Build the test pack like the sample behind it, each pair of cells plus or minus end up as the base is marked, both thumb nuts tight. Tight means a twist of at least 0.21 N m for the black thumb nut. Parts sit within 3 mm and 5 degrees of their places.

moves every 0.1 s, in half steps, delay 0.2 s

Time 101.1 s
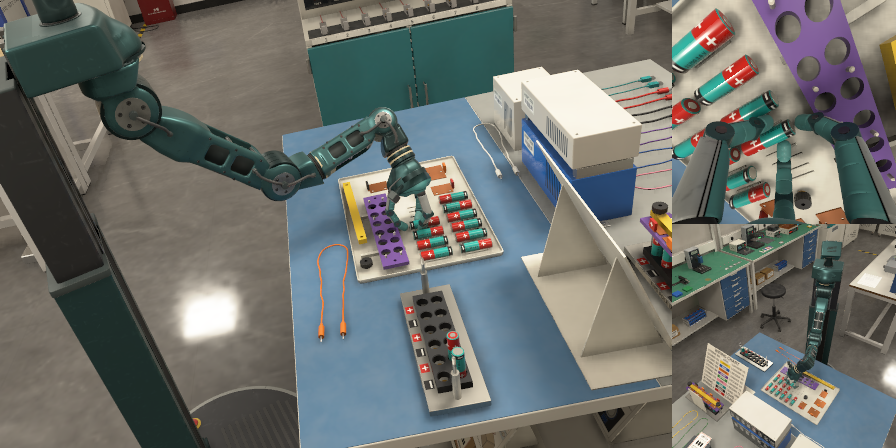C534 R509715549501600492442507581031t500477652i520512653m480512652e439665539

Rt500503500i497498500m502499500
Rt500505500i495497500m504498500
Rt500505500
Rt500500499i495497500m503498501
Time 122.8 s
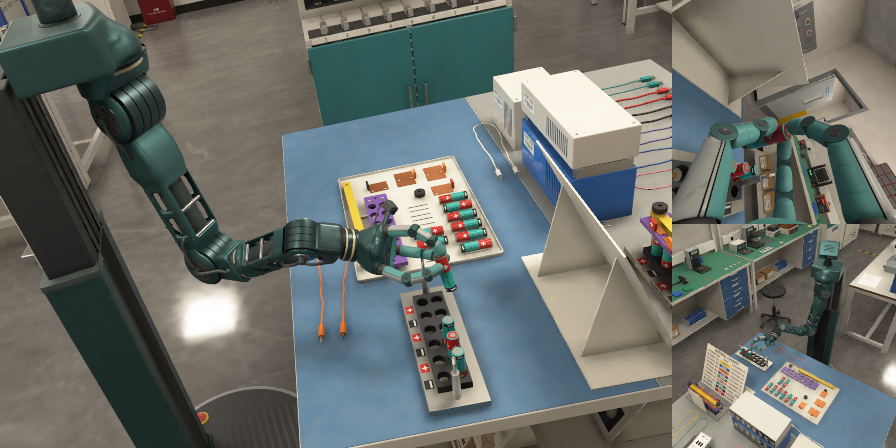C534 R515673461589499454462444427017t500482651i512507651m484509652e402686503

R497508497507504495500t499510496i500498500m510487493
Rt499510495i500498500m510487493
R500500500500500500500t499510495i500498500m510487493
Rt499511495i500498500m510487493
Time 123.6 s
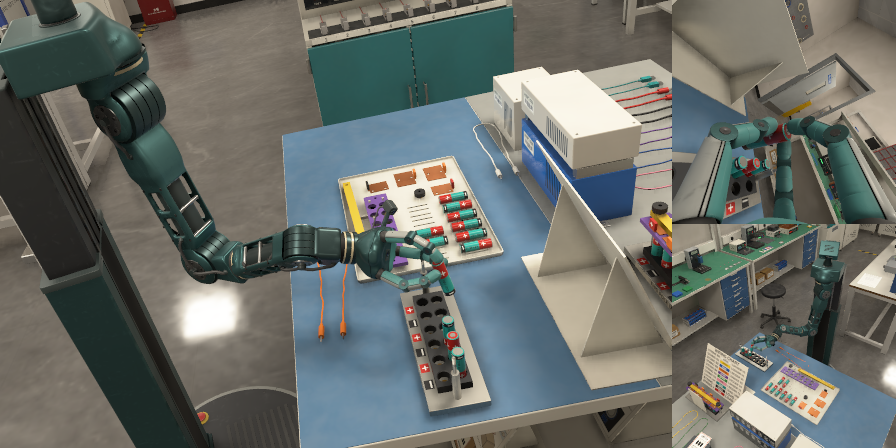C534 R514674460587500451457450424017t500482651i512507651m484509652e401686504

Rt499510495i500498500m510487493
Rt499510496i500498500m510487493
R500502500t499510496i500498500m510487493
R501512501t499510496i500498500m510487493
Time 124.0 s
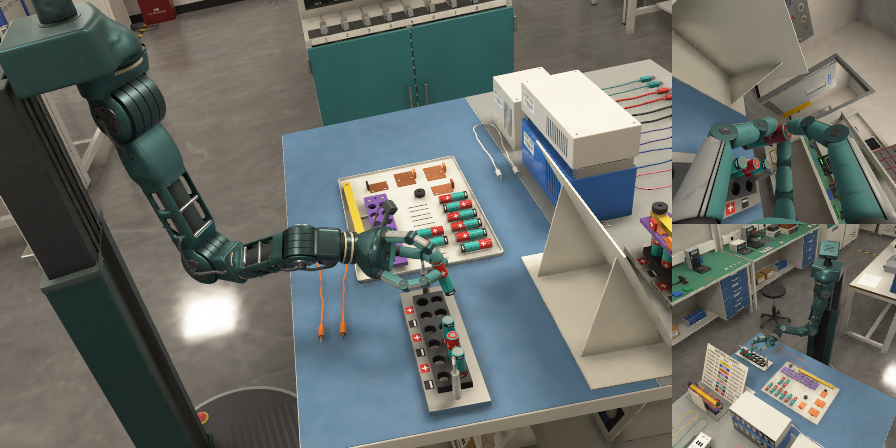C534 R514674460587500451457450424017t500482651i512507651m484509652e401686504

R500526503501500499500t499511495i500498500m510487493
R500546503t499511495i500498499m510487493
R500560503503500500500t499510495i500498499m510487493
R499566501501500501500t499510495i501498499m510487493
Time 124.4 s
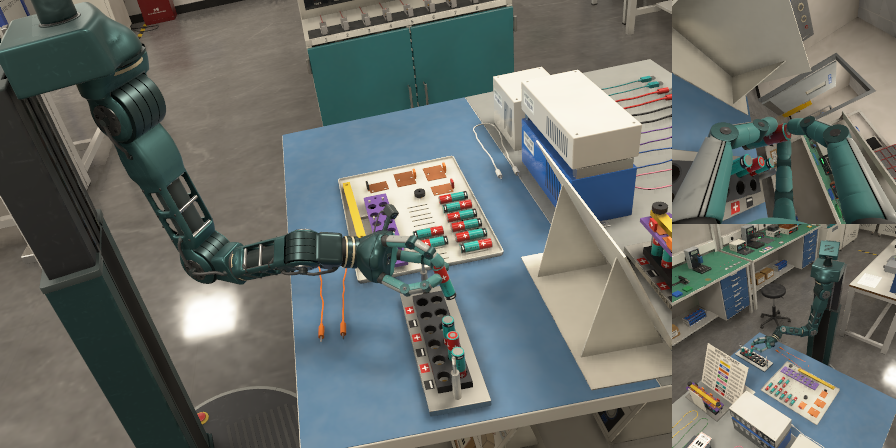C534 R514678460587499451457451424017t500482651i512507651m484509652e400686504

R497562500499500501500t499510495i501498500m510487493
R499548499t499510495i500498500m510487493
R499532499499502501500t499510495i500498500m510487493
R499516499t499510495i500498500m510487493
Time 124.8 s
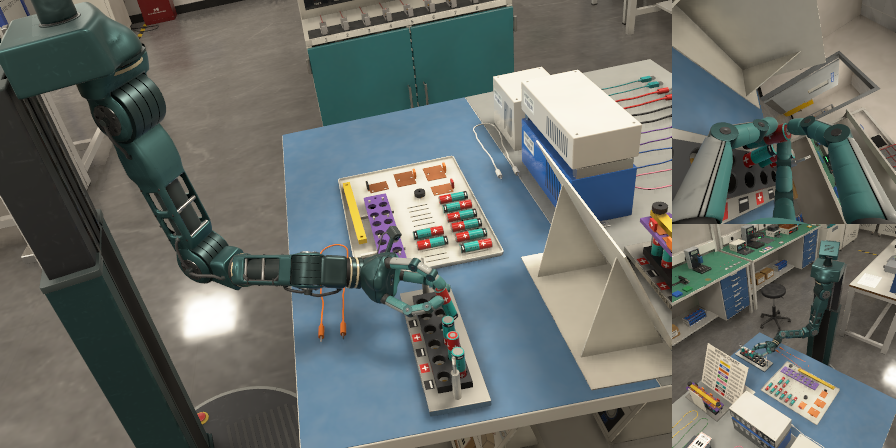C534 R514692460587500451457451424017t500482651i512507651m484509652e398687506

Rt499510495i500498500m510487493
Rt499510495i500498499m510487493
Rt499510495i500498499m510487493
Rt499510495i501498499m510487493
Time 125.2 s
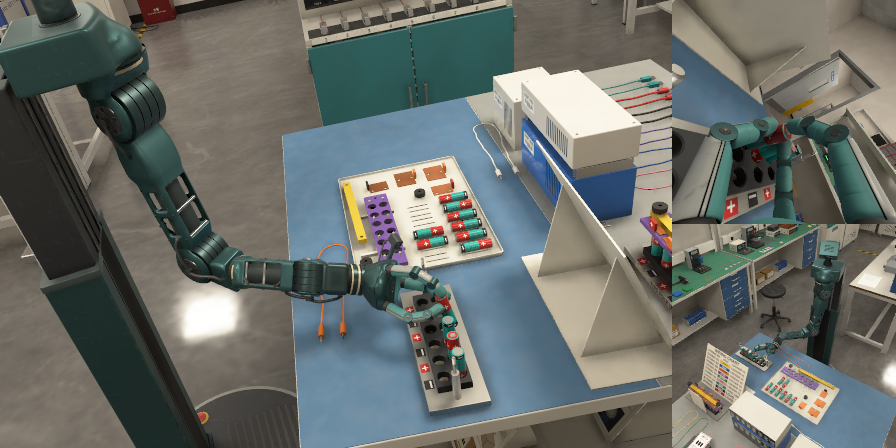C534 R514694460587500450457450425017t500482651i512507651m484509652e397687506

Rt499510495i501498500m510487493
Rt499510495i500498500m510487493
Rt499510495i500498500m510487493
Rt499510496i500497500m510487493
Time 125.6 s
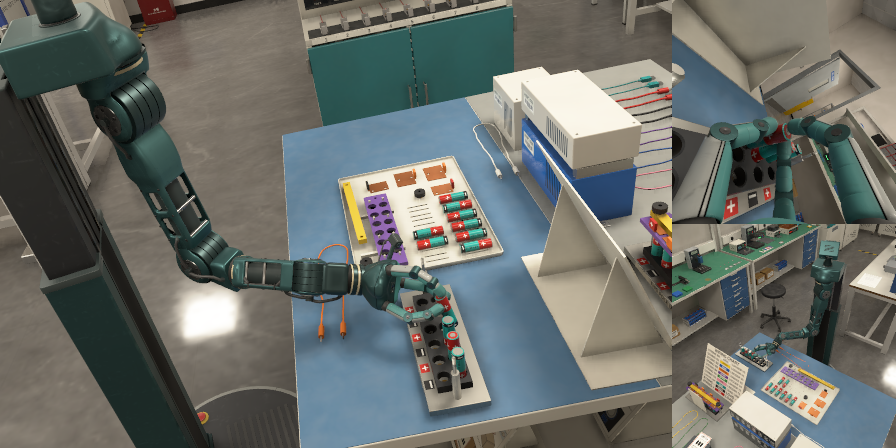C534 R514694460587500450457450425017t500482651i512507650m484509652e397687506

Rt499510496i500498500m510487493
R500500500501500501500t499510496i500498500m510487493
R501498501506498511500t499511495i501498500m510487493
R503496500511498524500t499511495i501497500m510487493
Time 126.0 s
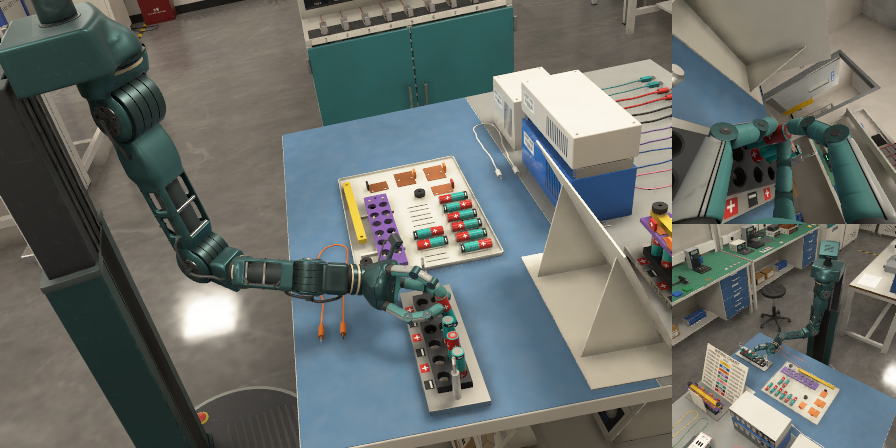C534 R514694460587501450457450425017t500482651i512507651m484509652e398687506

R503496497516500530500t499510495i500497499m510487493
R500498497516502530500t499510495i500497499m510487493
R500500497509502519500t499510495i501497499m510487493
R500504500t499510495i501498500m510487493
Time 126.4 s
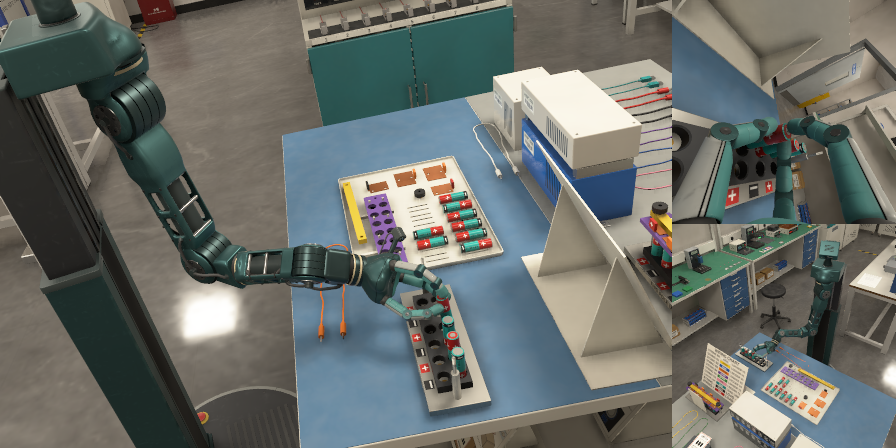C534 R514694460585522452467451420017t500482651i512507650m484509652e402686503

R500506500t499510495i501498500m510487493
R499508501t499510495i501497500m510487493
R500510500t499510495i500497500m510487493
R500510500t499510495i500497500m510487493
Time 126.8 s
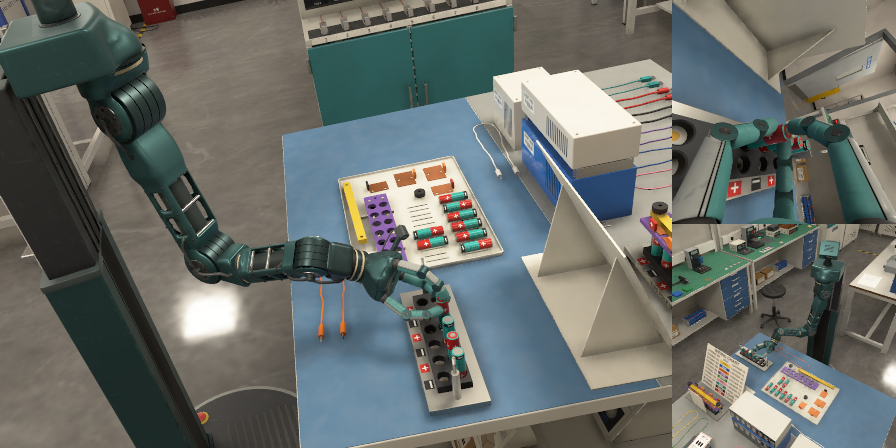C534 R514696460584525452468451419017t500482651i512507650m484509652e403686503

Rt499510495i500497499m510487493
Rt499510495i501497499m510487493
R500500500t499510495i501497499m510487493
Rt499510495i501497500m510487493
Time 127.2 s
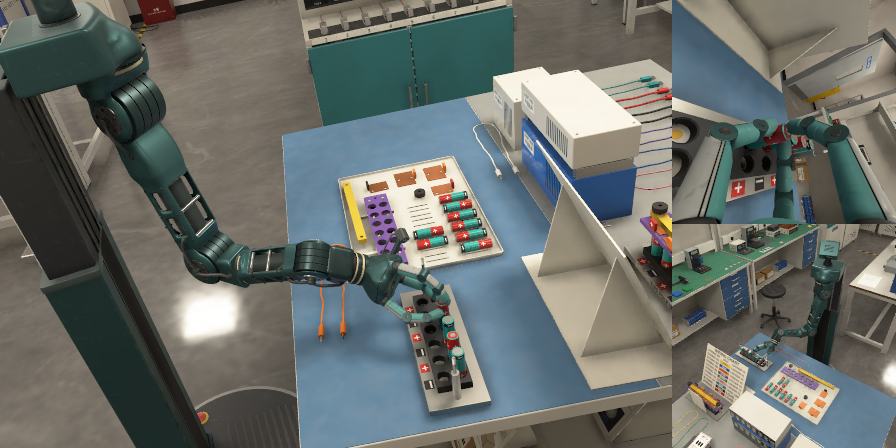C534 R514697460584525452468451419017t500482651i512507650m484509652e402686503

R500502500t499510495i501497500m510487493
R500506500t499510495i501497500m510487493
R500512500t499510496i500497500m510487493
R500512500t499510496i500497500m510487493
R500510500t499508497i500498500m508491495
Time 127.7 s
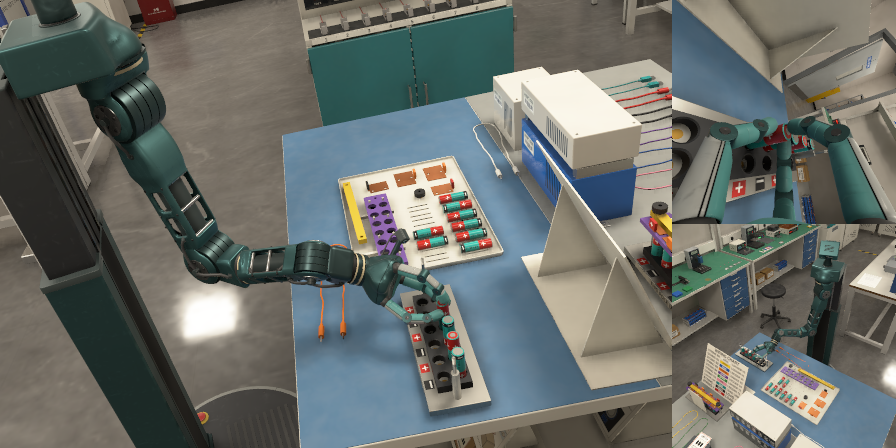C534 R514698460584525452468451419017t500482651i512507650m484509652e402686503

Rt500503499i500499500m503497499
Rt500500499i501500500m499500500
Rt500499500i502501500m499501500
Rt500498500i502501500m499501500
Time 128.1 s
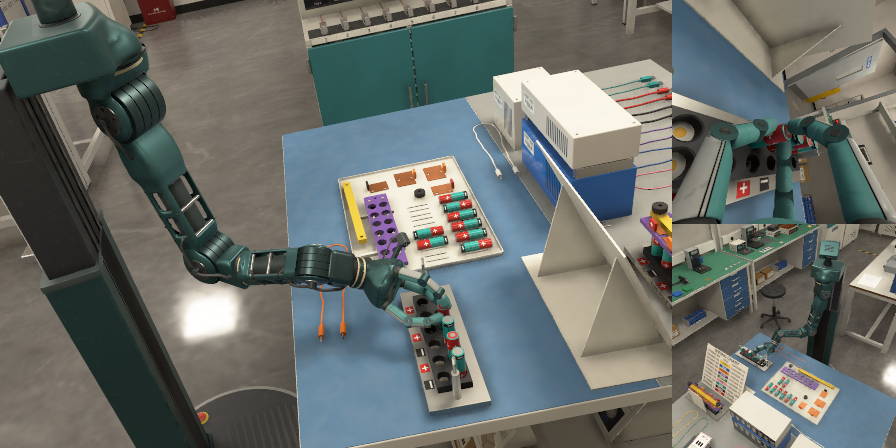C534 R514700460584525452468451419018t500481652i512507651m483510652e402686503

Rt500498500i503502500m498501500
hold
hold
hold
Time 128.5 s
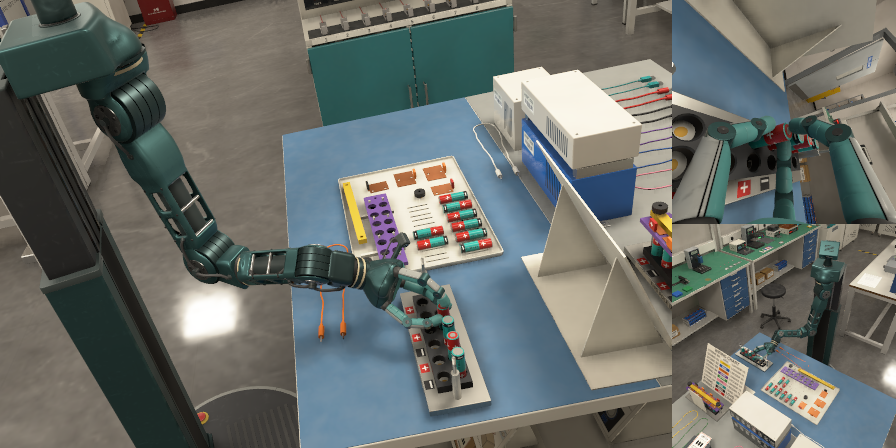C534 R514700460584525452468451419024t500479652i515508651m481511652e402686503

hold
hold
R493490505
R485478511
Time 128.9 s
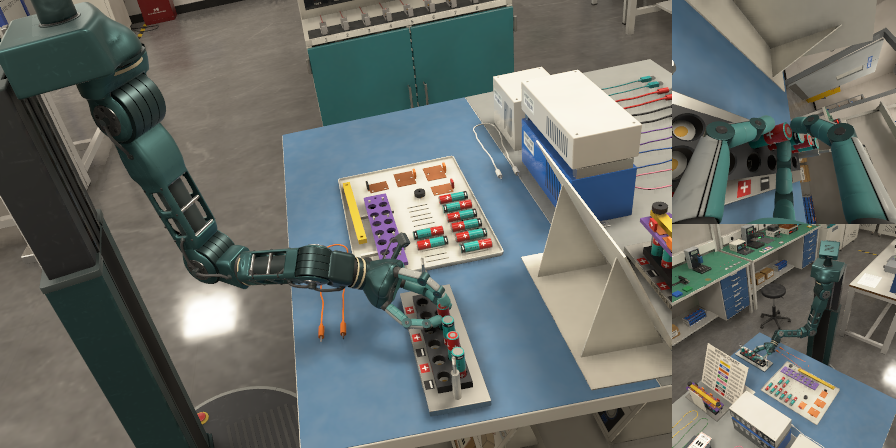C534 R514700460584525452468451419025t500478651i515509651m480511652e402686503

R474462517
R468448520497498500500i503502501
R481436521482488502500t500499501i504502501
R500432521463478505500i504502501
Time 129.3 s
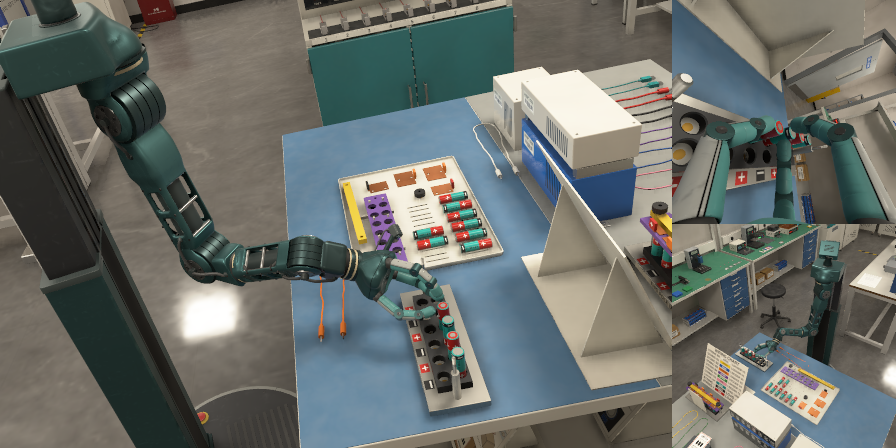C534 R510694462584525452468450419025t500478651i515509651m480511652e400686505

R517436520451472507500t500499501m499500500
R525446523447468508500t500499500
R528456525447468508500
R528462528448468510500
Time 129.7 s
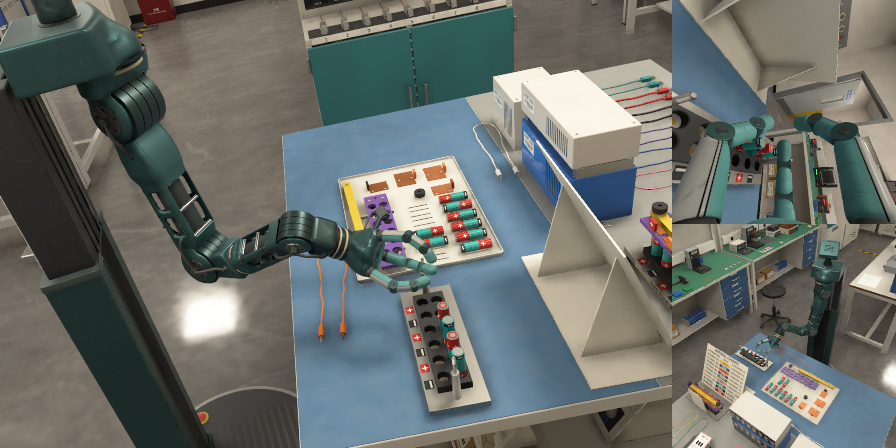C534 R511679468591515463486426435029t500477652i519511652m480512652e403686504

R529470534448466510500
R529474537450466511500
R527482538451466512500
R528488541451466512500
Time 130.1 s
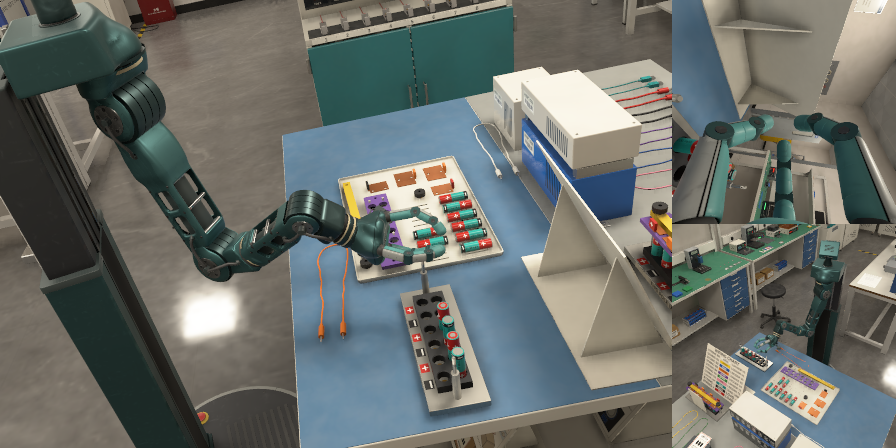C534 R517673474597511479502408462030t500477652i519511652m480512652e408684502

R526494545451464512500
R525498547453464514500
R522504550454464515500
R521508551454464515500
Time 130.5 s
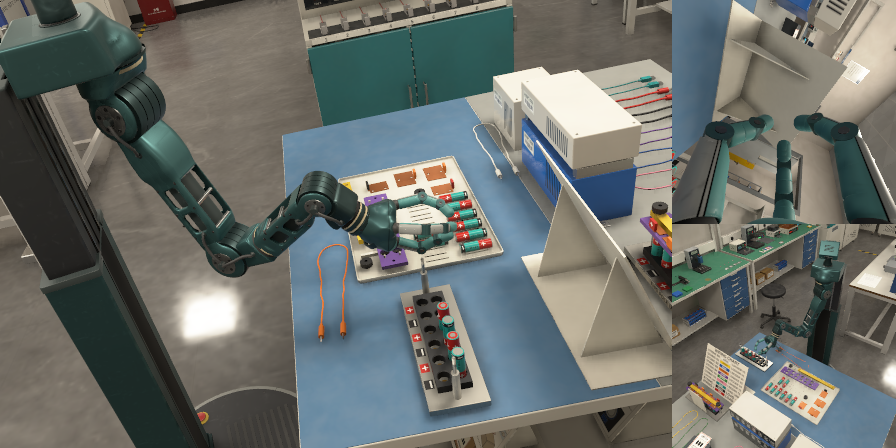C534 R523671485599517502517401503030t500477652i519511652m480512652e418681501

R517512553456462516500
R515516554457462518500
R513520555457462518500
R509524556458460519500
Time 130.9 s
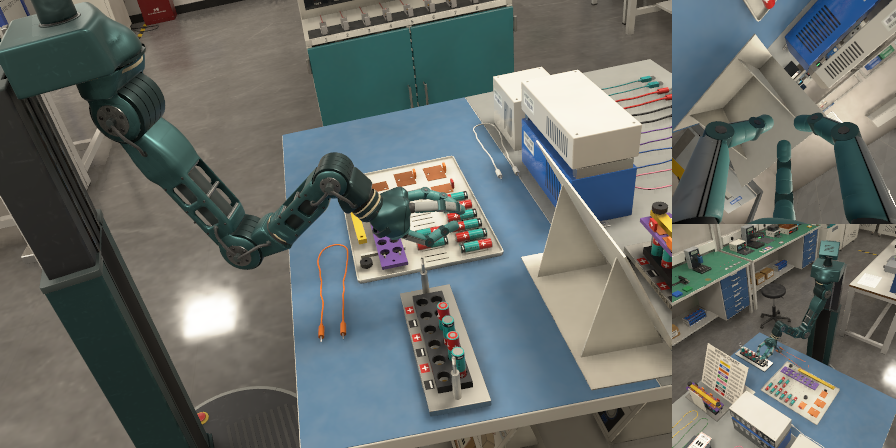C534 R527674497593532520522411540030t500477652i519511652m480512652e425678503

R506526556457460521500
R503528556459460522500
R499530555459460522500
R496532555460460523500
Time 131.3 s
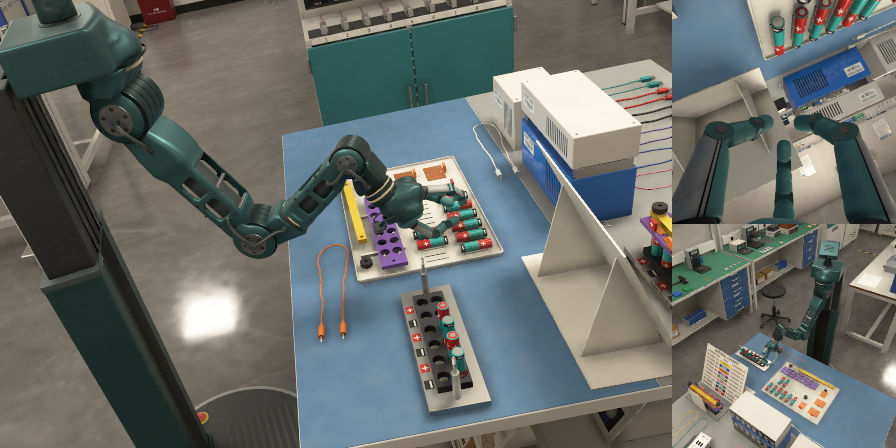C534 R528680509578553532517431570030t500477652i519511652m480512652e431675507

R491532554460460523500
R487534553460458523500
R484534550462458525500
R481534548462458525500
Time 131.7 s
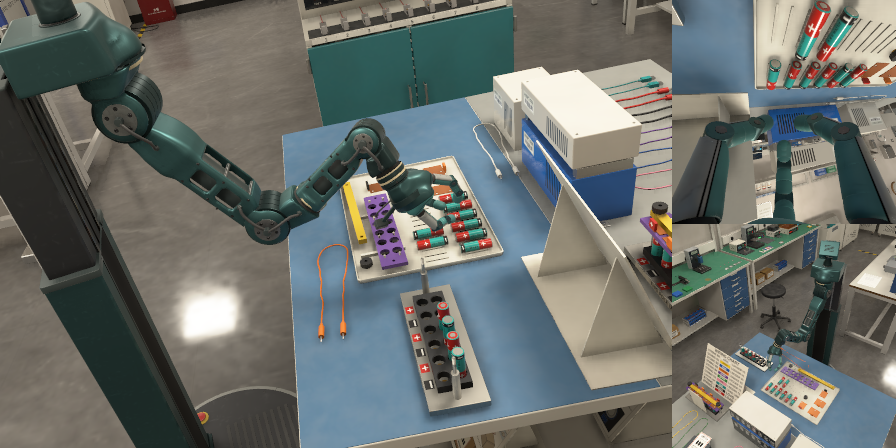C534 R525688520557574534502457590030t500477652i519511652m480512652e436672514

R477532546462460525500
R475532545462460525500
R474530541462458527500
R471530538462458527500
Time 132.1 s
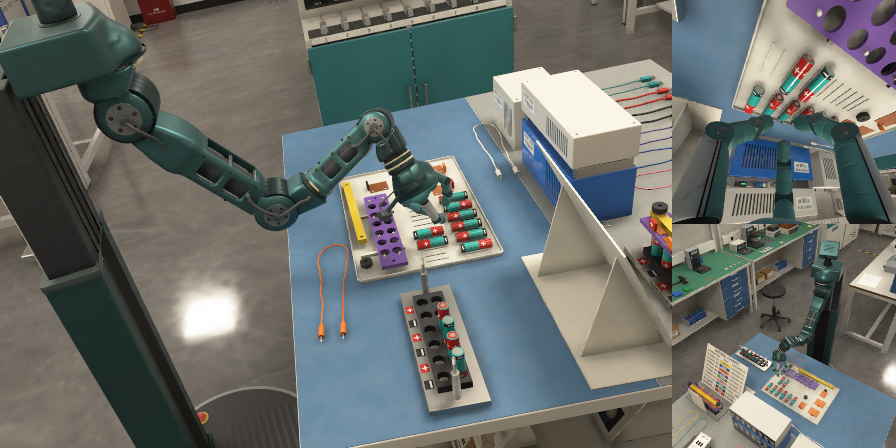C534 R520695529533591525479482596030t500477652i519511652m480512652e439669521

R472528534463460526500
R472528531464464524500
R476526524468468520500
R480526519475474515500
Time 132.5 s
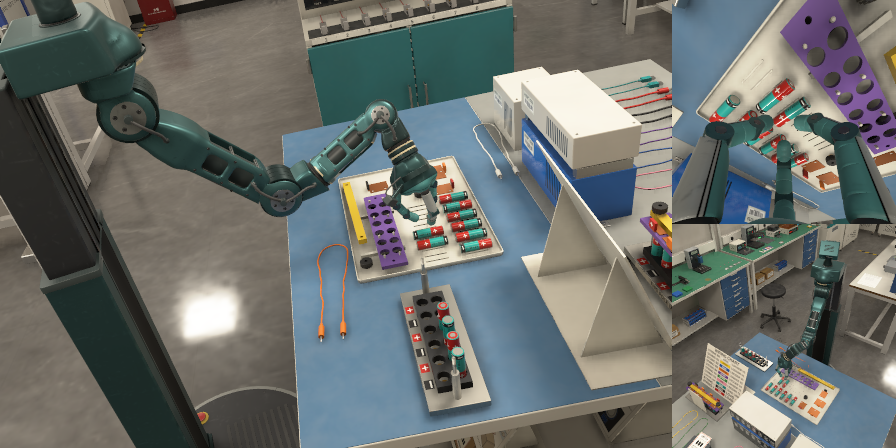C534 R513701536510599505454501589030t500477652i519511652m480512652e441666529

R486524512484484512500
R492522506490490508500
R496514502
hold
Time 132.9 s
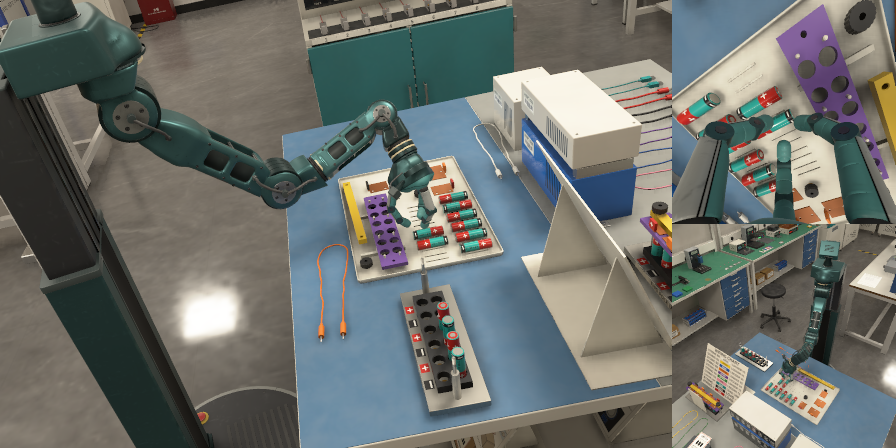C534 R510706539501600492441507581030t500477652i519511652m480512652e440666533

hold
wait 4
R500512500
R500522503
R500528503500502500500
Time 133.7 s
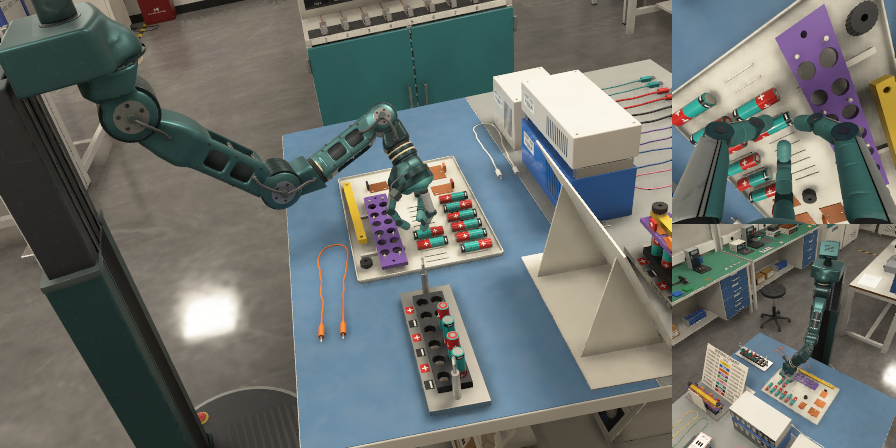C534 R510707539501600491441507580030t500477652i519511652m480512652e439666533

R501526501
R500526500
R499524499
R500516500
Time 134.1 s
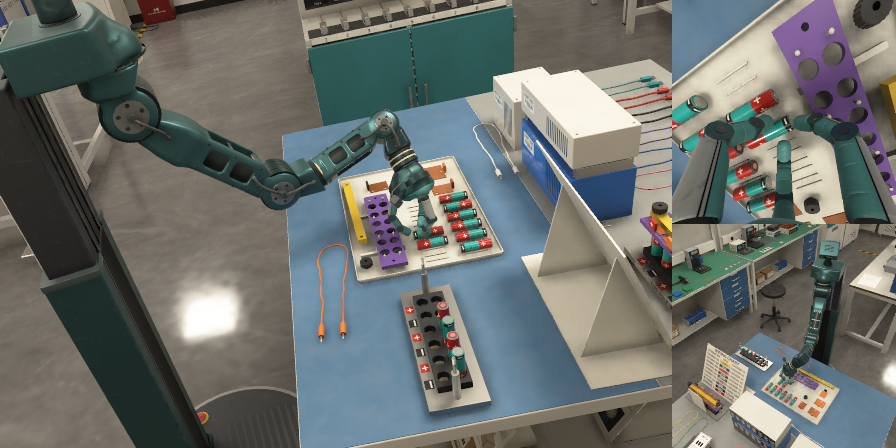C534 R510712539501600491442507581030t500477652i519511652m480512652e439666533

hold
Ri501501500
Rt500502500i499499500m501500501
Rt500504500i497498501m503499501
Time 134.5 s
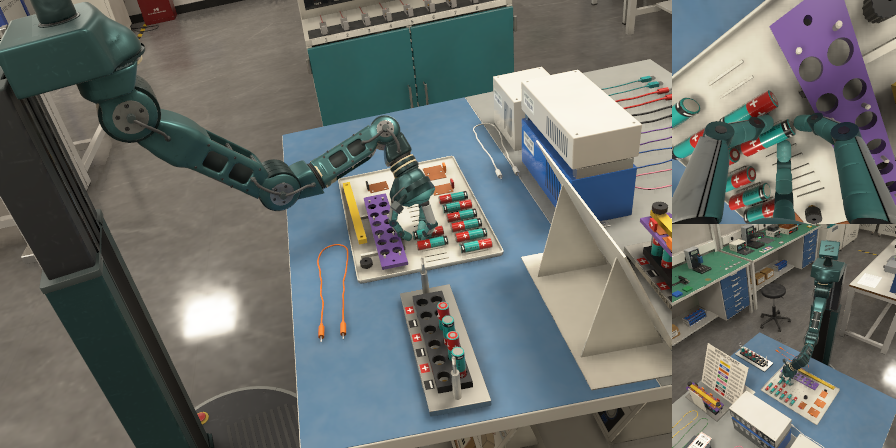C534 R510715539501600492442507581029t500477652i519511652m480511652e439667533

Rt500504500
Rt500499500i496498500m503498501
Rt500499500i495497500m503498501
Rt500502499i498499499m501500500
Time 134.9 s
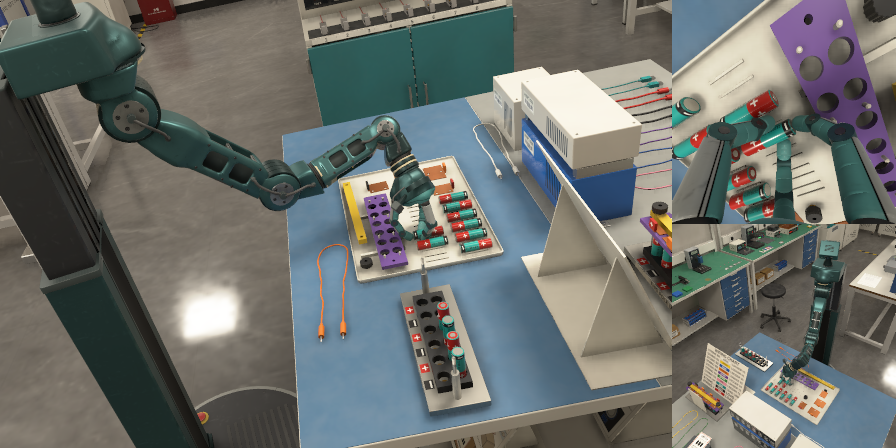C534 R510715539501600492442507581024t500478653i517510653m483510652e439667533

Rt500507498i494497497m505497498
Rt500511496i490494494m510494495
Rt500512495i487493492m513493493
Ri488493493
hold
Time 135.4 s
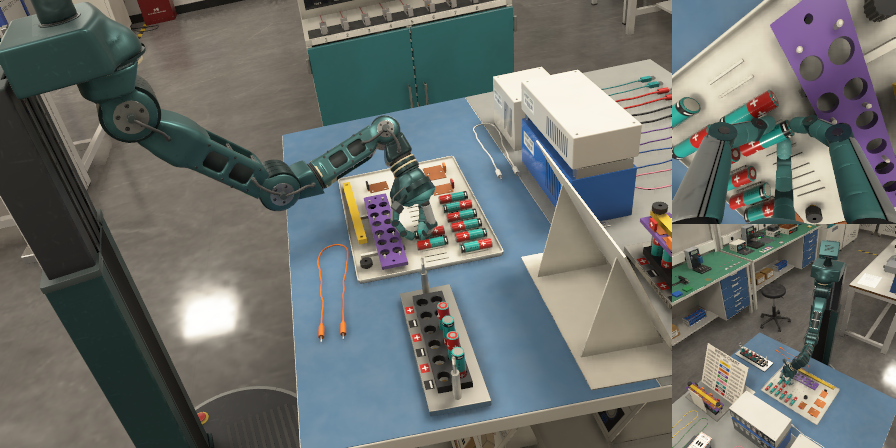C534 R510715539501600492442507581019t500480652i514508652m485509652e439667533

Ri489494494
hold
R499500499
R499488499
R500472500500502500500t500509496i491496495m510495495
R507456501501506493500t500507497i493497497m508496496
R513450501503512484500i493497497
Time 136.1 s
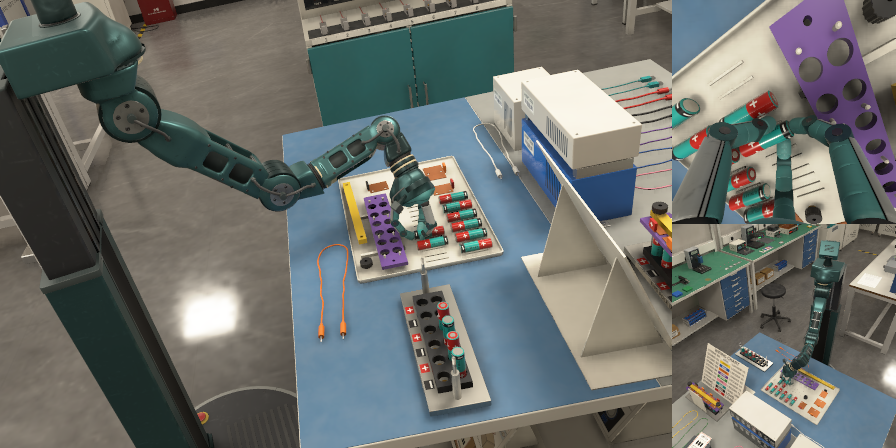C534 R510714539501600491442507581019t500480652i514508651m485509651e439667533

R524460500509522473500t500508497i492497497m510495495
R533476500514532464500t500510496i491496496m511494494
R538486499519536458500t500511495i489495495m513493493
R540488498520536456500i490495495
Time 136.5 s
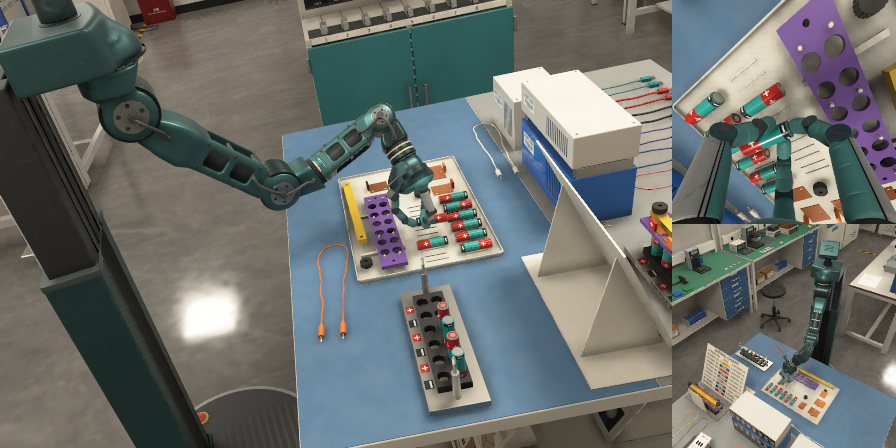C534 R514705539514599495453511588019t500480652i513508651m485509651e438667533

R538490494523534456500i490496495
R539486492523532456500i490496495
R536486490525532458500i490496495
R536482490526532456500i490496495
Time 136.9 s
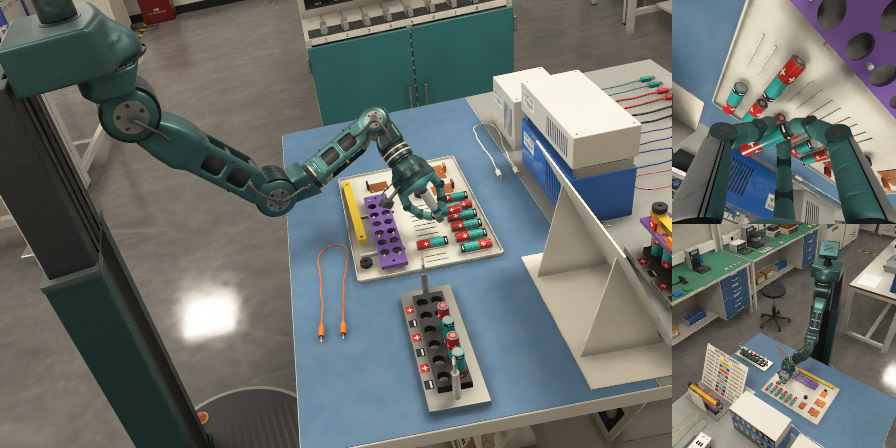C534 R523703539544590503480507598019t500481652i513508651m485509651e435670530

R532480486529530456500i490496495
R529478486529530456500t500507497i494499498m509495496
R525478482530530457500i494499498
R524474479532528459500i493499497
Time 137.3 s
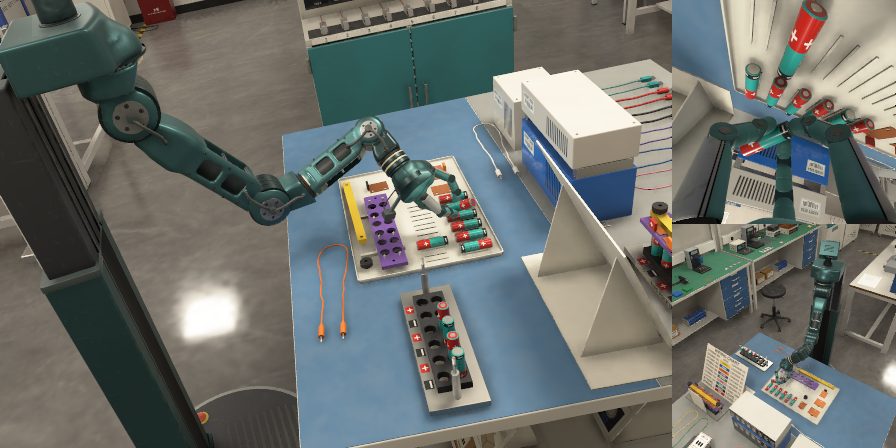C534 R530699537568574505500492600019t500481652i513508651m485509651e432673529

R520474475533528460500i493499497
R516472474533528460500i493499498
R510474471533526460500i493499498
R508472467536526460500i493499498
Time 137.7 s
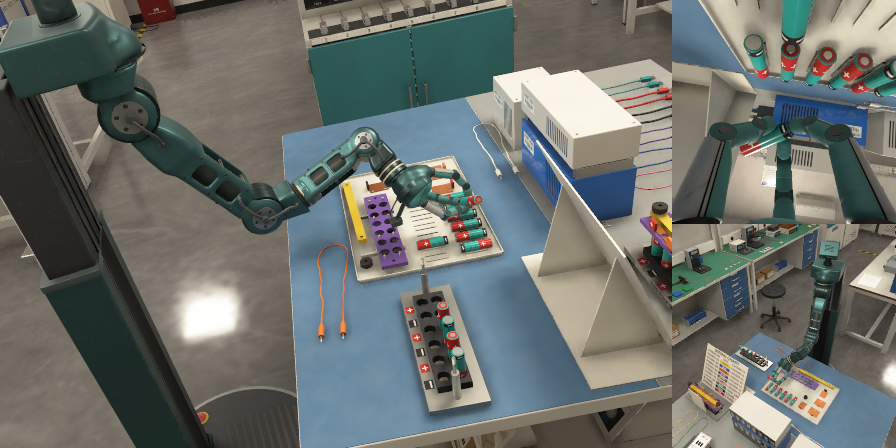C534 R536693532587549503515468593019t500480652i513508651m485509652e428676526

R504474463538526461500i493499497
R499474462538526461500t500508496i492499496m510495495
R495478461538524461500t500508497i493499497m509495495
R494478456539524463500i492499497m511494495
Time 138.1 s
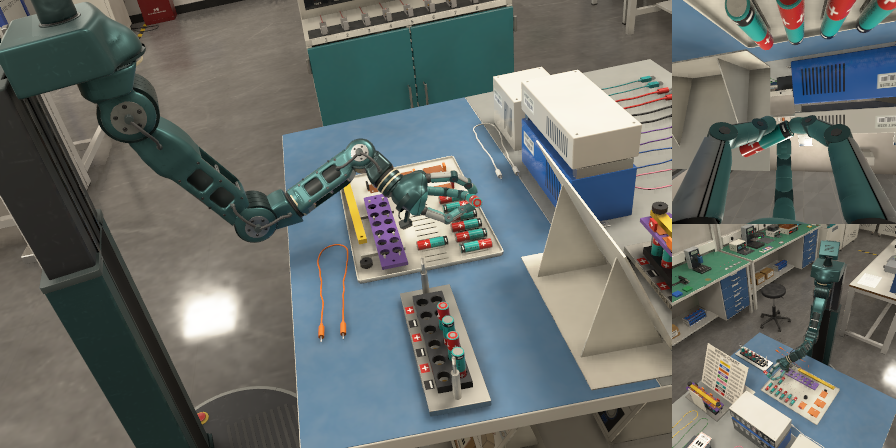C534 R538686524598519493518437575019t500480652i514508652m485509652e423679522

R489482452541524464500i493500497m509495495
R488482457538522467500t500509496i492499497m510494495
R490490472524514479500t500510496i490498496m512494494
Rt500511495i489498495m513493493
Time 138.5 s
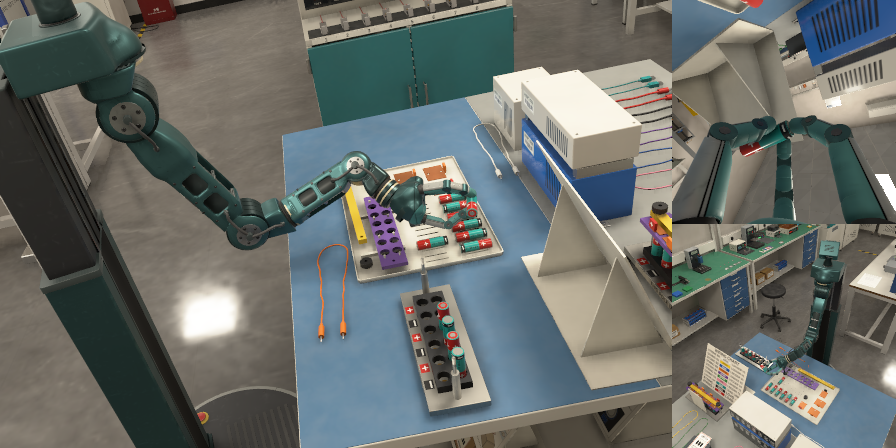C534 R536681515597497478509415551019t500480652i514508652m485509651e419681520

Ri489498495
R500500500500500500500i489498495
R500500497503502497500i490498496
R492496479516510485500i490498496
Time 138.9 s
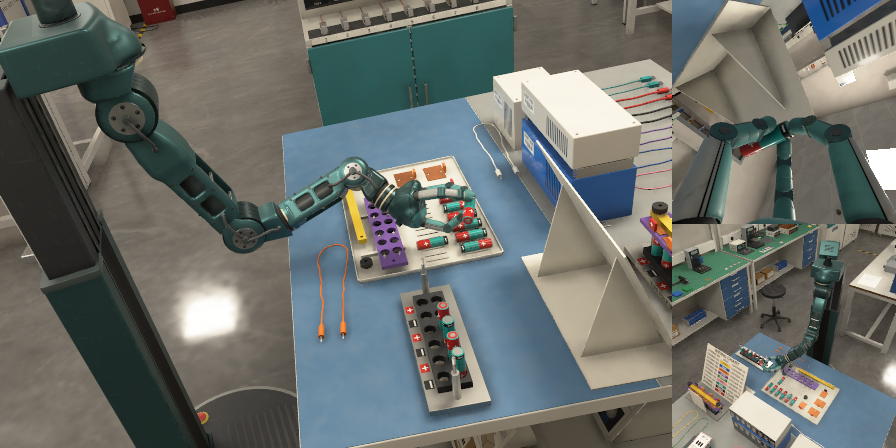C534 R536680512596493473505411545019t500480652i513508651m485509651e418681519

R484492461533518473500i490498496m513493493
R478492450542520468500i490498496m513493493
R476496446544522467500i490498496m513493493
R475500445544522467500i490499496m513493493
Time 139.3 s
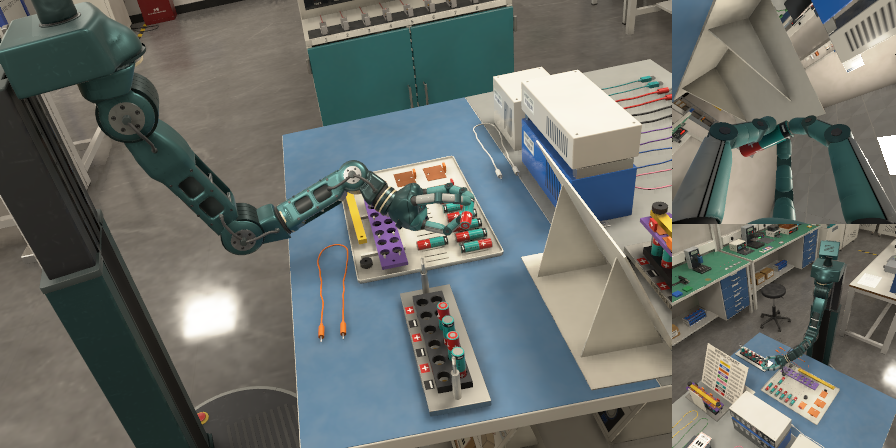C534 R533679507592485464497405530019t500480652i513508651m485509651e416682518

R473504446544520467500i490499496m513493493
R470506446545520465500i490499496m513493493
R469512448546520467500i490499496m514493493
R469514448545520468500i490499496
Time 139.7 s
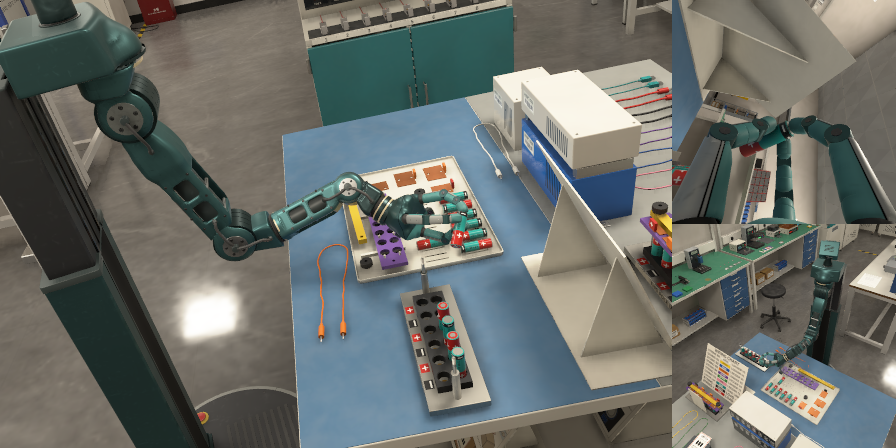C534 R529679496582479447478402504019t500480652i513508651m485509651e413683516

R471518449545520468500t499511495i490499496
R472522450545520468500t499511495i490499496
R472526453545518468500t499511495i490499496
R472530456544516469500t499511495i490499496
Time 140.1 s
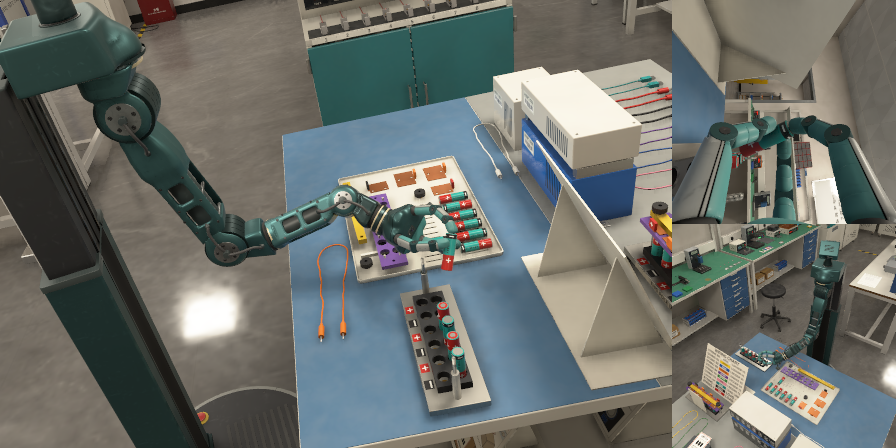C534 R522682484568482429454414478019t500480652i513508651m485509651e409685514

R475530459541514470500t499511495i490499496
R480530466534512474500t499511495i490499496
R486530474526510480500t499511495i490499496
R491526483516506488500t499511495i490500496
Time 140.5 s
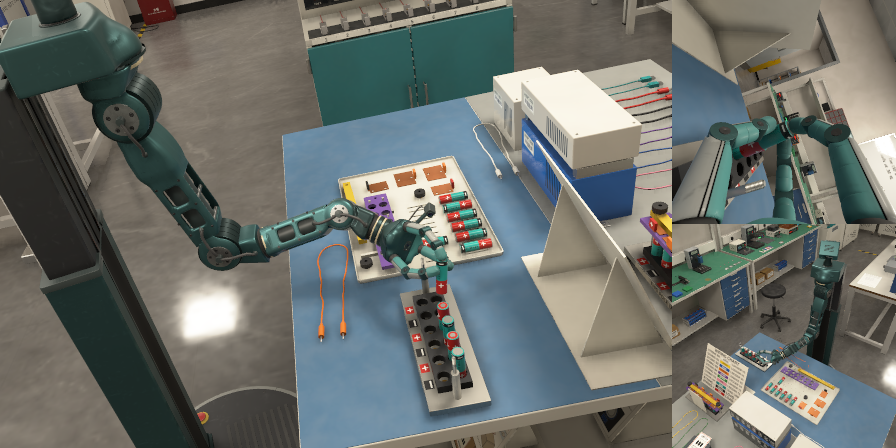C534 R515689474555494416431440459019t500481652i513508651m485509651e406686512

R497522492508504494500t499511495i490500496
R497512497504502498500t499511495i490500496
R500502500t499511495i490500496
Rt499511495i490500496
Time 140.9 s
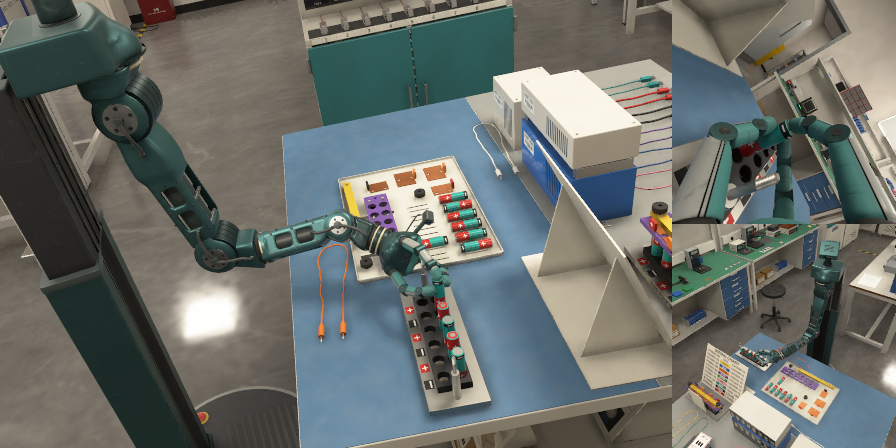C534 R514694470551500414425450456019t500481652i513508651m485509651e405686512

R500500500t499511495i490500496
Rt499511495i490500496
Rt499511495i490500497
Rt499511495i490500497
Rt499511495i490500496
Rt499511495i490500496m514493493
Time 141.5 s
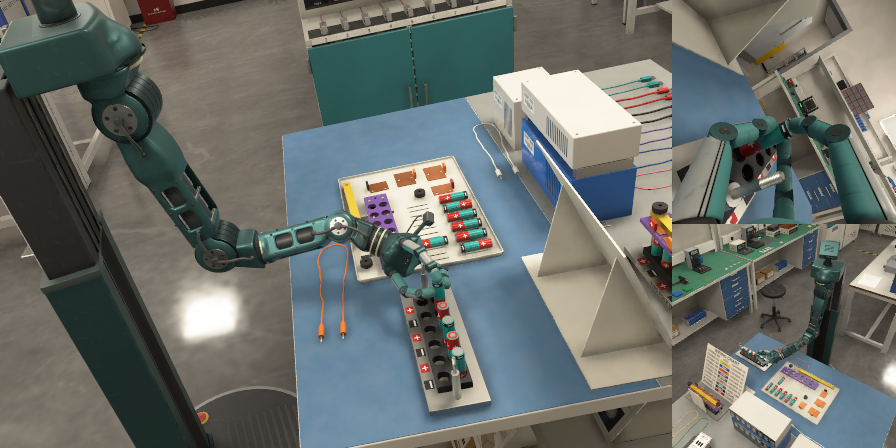C534 R514694470551500414425450456019t500481652i513508652m485509651e405686512

Rt499511495i490500496m514493493
R500500500t499511495i490500496m514493493
R500504500t499511495i490500496
R500508497501500499500t499511495i490500496
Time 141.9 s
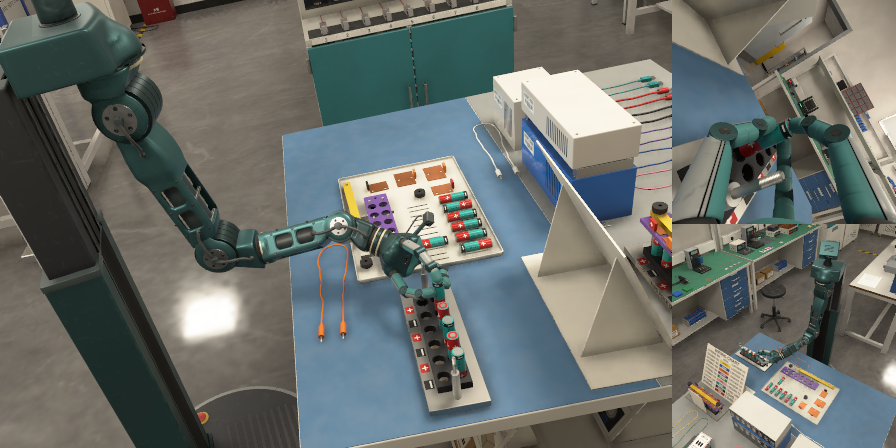C534 R514694470551500414425450456019t500481652i513508652m485509651e405686512

R500510497t499511495i490500496
R499512499t499511495i490500496
R500512500t499511495i490500496
R500512500t499511495i490500496
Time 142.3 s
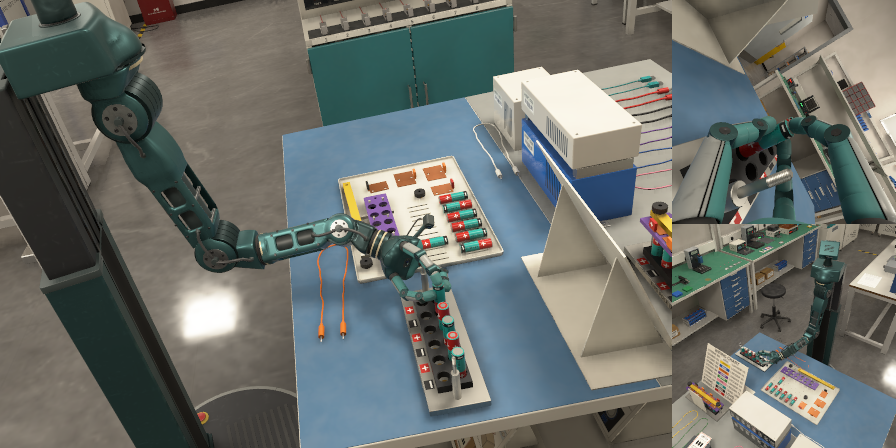C534 R514696470551500414425451456019t500481652i513508652m485509651e405686511

R500506500t499511495i490500496
Rt499511495i490500496m513493493
Rt499511495i490500496m513493493
Rt499511495i490500496m513493493
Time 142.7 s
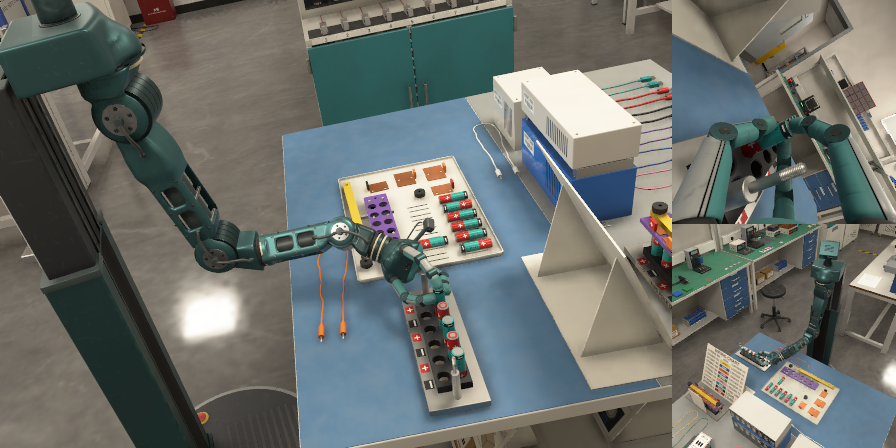C534 R513698470551500414425451456019t500481652i513508652m485509651e405686511

R500500500t499511495i490500496m513493493
R500506500t499511495i490500496m513493493
R500512500t499511495i490500496m513493493
R500514500t499511495i490500496m514493493
R500510500t499508496i493500497m510495495
R500506500t500503499i497500499m504498498
